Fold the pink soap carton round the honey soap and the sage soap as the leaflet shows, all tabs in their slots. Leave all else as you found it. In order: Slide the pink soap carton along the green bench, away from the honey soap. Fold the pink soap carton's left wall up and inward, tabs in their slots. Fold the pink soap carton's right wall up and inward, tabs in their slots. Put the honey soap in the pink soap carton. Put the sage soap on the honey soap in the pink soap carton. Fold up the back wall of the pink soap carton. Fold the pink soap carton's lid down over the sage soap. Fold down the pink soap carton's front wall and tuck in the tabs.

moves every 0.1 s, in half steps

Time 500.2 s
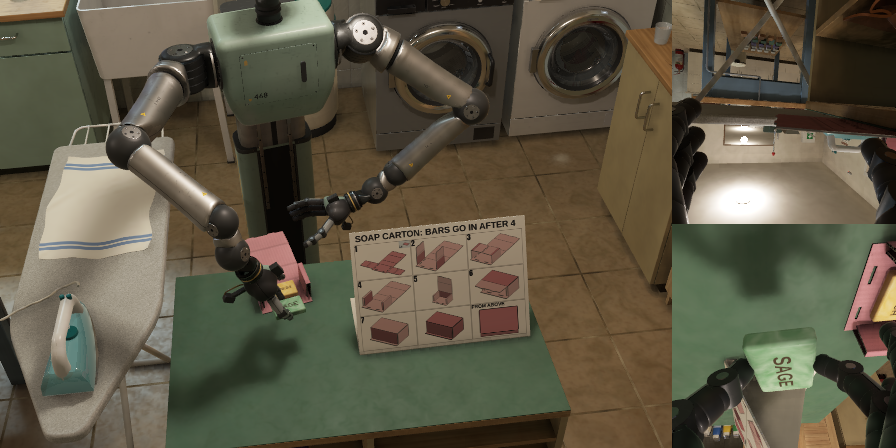C541 R451861593539590518466496594045t500468645i523577645m500530646r477585643e371768625 L457891693410531470532500405122t500571645i523431647m500431647r477431646e575814727

R478480606503502500500
R478502609503502500500e434502521
R478518609501502498500
R478530606500502500500
R481532596502502501500
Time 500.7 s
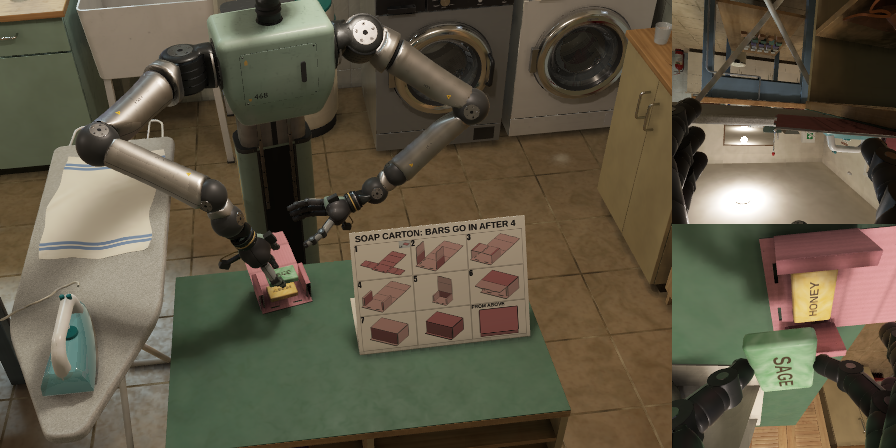C541 R445864621540590518468495595045t500468645i523577645m500530646r477584643e352770632 L457891692410531470532500405122t500571645i523431647m500431647r477431646e575815727

R485526575503502500500
R491518549
R496506520
R499500504
hold
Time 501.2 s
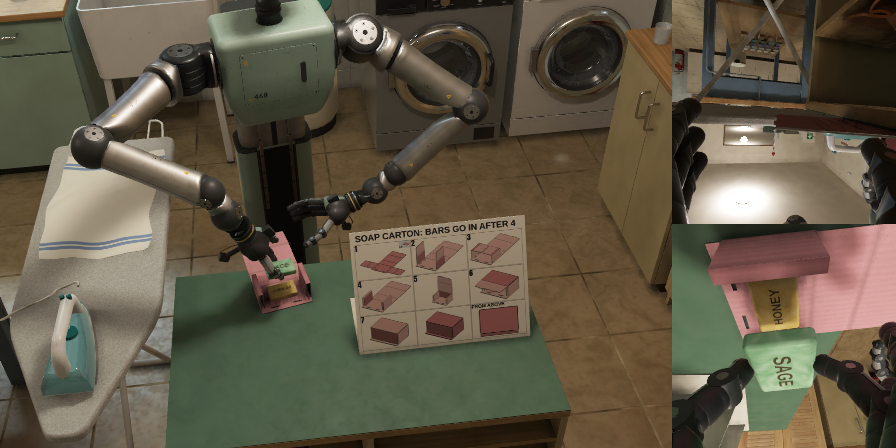C541 R444868630540590518469494595045t500468645i523577645m500530646r477584643e348773634 L457891692410531470532500405122t500571645i523431647m500431647r477431646e575815727

hold
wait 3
R500498500
hold
hold
R500502503
